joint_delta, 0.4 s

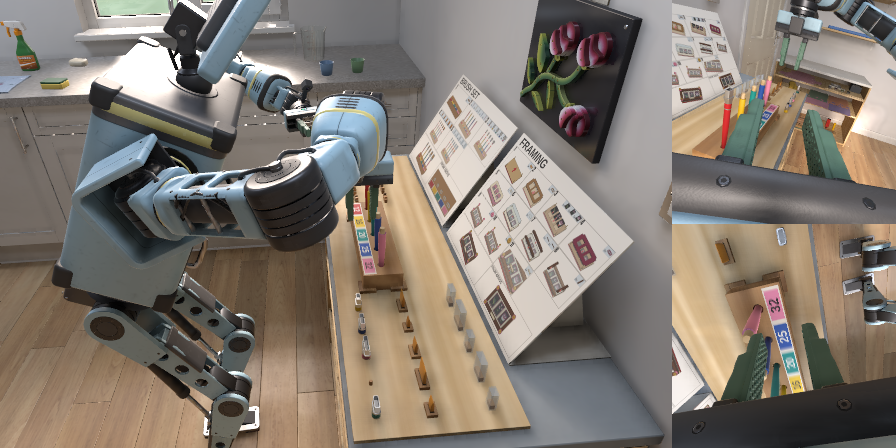R joints 141 44 -99 117 -70 89 -18, 425 -178 1045, 0 1 -100, -100 1 0, 33. L joints 71 93 -64 136 15 35 -121, 356 195 1066, 25 -97 4, -97 -25 0, 36. Torso joints 410. Base. Camera 318 -989 1559, 6 83 -55, 100 -9 -2

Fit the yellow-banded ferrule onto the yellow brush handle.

R465627463566431489439500 L500499500499499500500500 B500500500
